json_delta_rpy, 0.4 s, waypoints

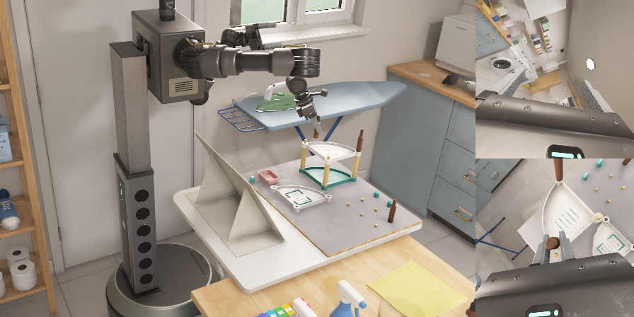R 532 -384 1124, 45 -23 -86, -46 -89 0, 19. L 521 -30 1398, 76 -62 20, -46 -29 84, 110. Base. Camera -622 -1909 2010, 41 77 -48, 89 -44 4

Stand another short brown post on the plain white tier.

{"right": {"position": {"x": -15.8, "y": 19.7, "z": -3.2}, "grip": 0.00}, "left": {"position": {"x": 0.4, "y": 0.7, "z": -0.2}}}
